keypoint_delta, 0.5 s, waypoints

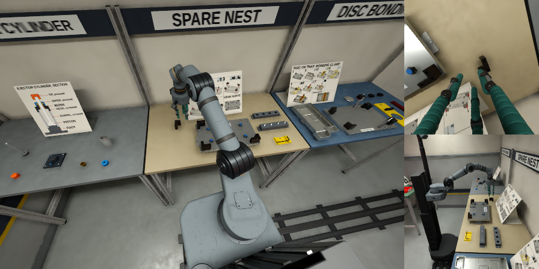R -126 667 690, -4 100 7, -92 -1 -38, 45. Base. Head -17 52. Camera 784, 0 78 62, 100 0 0

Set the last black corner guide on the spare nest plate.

R447548514496499513495499515 B500500500
